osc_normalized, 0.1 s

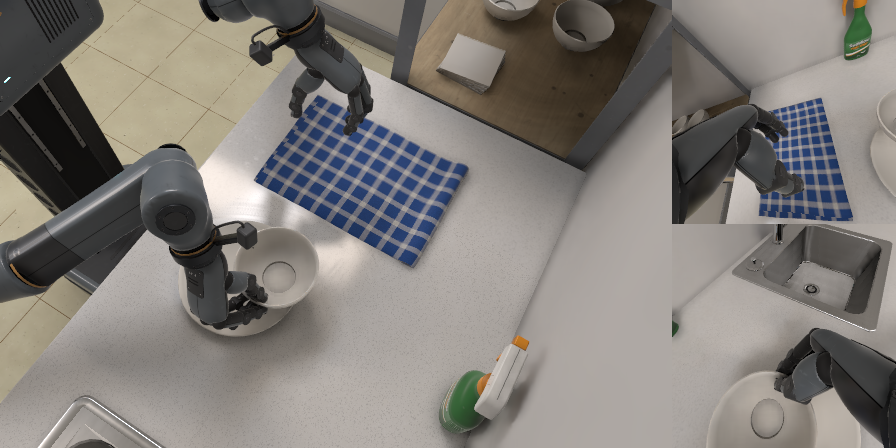R 639 -153 95, 37 44 -82, 12 -89 -43, 0, tips 17 39 123, 24 52 125, 6 53 124, -13 48 121. L 581 125 185, -11 -17 -98, -91 -38 17, 66, tips 17 -7 124, 27 -88 125, 6 -89 125, -16 -89 121. Camera 836 -314 848, -20 39 -90, 86 51 4

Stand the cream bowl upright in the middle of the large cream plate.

[-0.116, -0.037, -0.032, -0.002, -0.001, 0.026, 1.00, 0.000, 0.000, 0.000, 0.000, 0.000, 0.000, 0.000, 0.000, 0.000, 0.000, 0.000, 0.000, 0.003, -0.048, -0.027, -0.037, 0.041, 0.098, -0.31, 0.000, -0.031, 0.007, -0.001, 0.021, 0.000, 0.000, 0.010, 0.000, 0.000, 0.000, 0.000]
